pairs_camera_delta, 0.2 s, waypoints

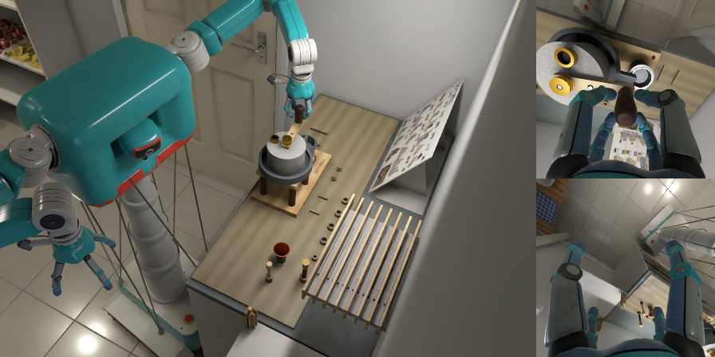R -392 190 1027, -1 65 76, 61 -60 52, 126, tips 0 -73 123, 72 0 123, 0 72 123, -72 0 123. L 96 -209 1479, 1 65 76, -55 -63 55, 37, tips 0 25 123, 26 0 123, 0 -25 123, -26 0 123. Base. Camera 1279, 1 -65 -76

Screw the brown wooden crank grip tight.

R: position x=+0 y=+0 z=+0 rotation rx=-0.2 ry=+0.1 rz=+0.0 | L: position x=+0 y=+1 z=+0 rotation rx=+0.3 ry=-15.3 rz=-17.8 grip=-1 thumb thumb_x=+0 thumb_y=-1 thumb_z=+0 index index_x=-1 index_y=+0 index_z=-1 middle middle_x=+0 middle_y=+0 middle_z=+0 ring ring_x=+0 ring_y=+0 ring_z=+0 | base forward=+0 left=+0 turn_left=+0.0
